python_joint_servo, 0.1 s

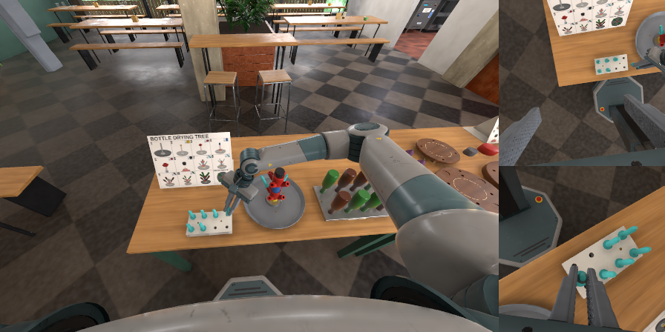R joints 74 21 -102 110 -98 58 -54, 432 59 180, -20 36 -91, 64 75 15, 14. L joints -9 138 32 102 140 -94 32, 447 359 723, 0 0 -100, 0 -100 0, 128. Torso joints 878. Base. Camera 132 -4 819, 64 -5 -77, -7 -100 0
right.servo_j([1.290, 0.368, -1.779, 1.917, -1.708, 1.008, -0.936])
right.gripper.move(0.014)
left.servo_j([-0.149, 2.406, 0.557, 1.778, 2.443, -1.639, 0.551])
left.gripper.move(0.128)
torso.move(0.878)
base.move(0.000, 0.000, 0.000)

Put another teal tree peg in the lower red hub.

right.servo_j([1.324, 0.563, -1.762, 2.050, -1.719, 0.973, -1.095])
right.gripper.move(0.000)
left.servo_j([-0.148, 2.405, 0.556, 1.778, 2.442, -1.639, 0.550])
